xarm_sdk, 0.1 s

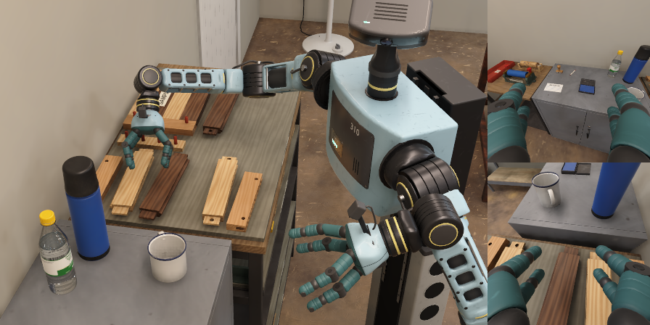R 505 -340 145, 23 71 -66, 94 -34 -3, 72, tips 19 -44 131, 19 44 131, -19 44 131, -19 -44 131. L 386 373 407, 90 -24 -38, -27 -96 -4, 112, tips 19 66 131, 19 -66 131, -19 -66 131, -19 66 131. Base. Camera 738 1094 1222, -26 -75 -60, -94 33 -1
right.set_servo_cartesian([504.5, -340.2, 145.4, -177.3, -48.4, 68.3])
right.set_gripper_position(547)
right.move_thumb(18.6, -44.0, 130.9)
right.move_index(18.6, 44.0, 130.9)
right.move_middle(-18.6, 44.0, 130.9)
right.move_ring(-18.6, -44.0, 130.9)
left.set_servo_cartesian([386.1, 373.4, 407.4, -174.4, -67.8, -20.8])
left.set_gripper_position(850)
left.move_thumb(18.6, 66.1, 131.0)
left.move_index(18.6, -66.1, 131.0)
left.move_middle(-18.6, -66.1, 131.0)
left.move_ring(-18.6, 66.2, 131.0)
base.move(0.0, 0.0, 0.0)

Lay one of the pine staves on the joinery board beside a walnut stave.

right.set_servo_cartesian([523.7, -399.2, 112.0, -179.0, -42.9, 64.6])
right.set_gripper_position(550)
right.move_thumb(18.6, -43.9, 130.7)
right.move_index(18.6, 44.4, 130.8)
right.move_middle(-18.6, 44.5, 130.8)
right.move_ring(-18.6, -44.5, 130.8)
left.set_servo_cartesian([386.3, 373.3, 407.3, -174.3, -67.8, -20.9])
